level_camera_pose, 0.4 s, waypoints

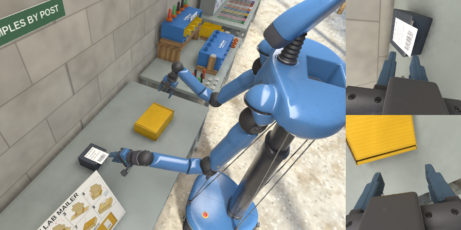R 41 1022 1251, -29 96 2, -84 -26 47, 75. L -221 1069 733, -80 50 33, 46 86 -20, 27. Base. Camera 1207, 7 70 71, 100 -9 0
R510755563471596502416474547075 L445767433420550533546586480027 B500500500

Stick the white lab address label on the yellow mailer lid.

L433781439420550534546587481027
